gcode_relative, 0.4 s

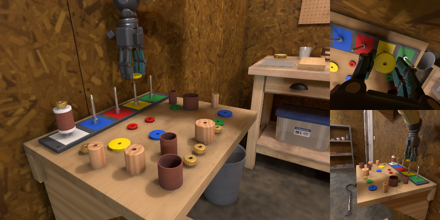R 887 -504 1014, 0 0 -100, -42 -91 0, 53. Base. Camera 631 208 1165, 19 -91 -37, -98 -19 -4

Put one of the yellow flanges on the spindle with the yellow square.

G91 G1 X1.7 Y-1.0 Z-16.1 A0.0 B0.0 C0.0 S43.4
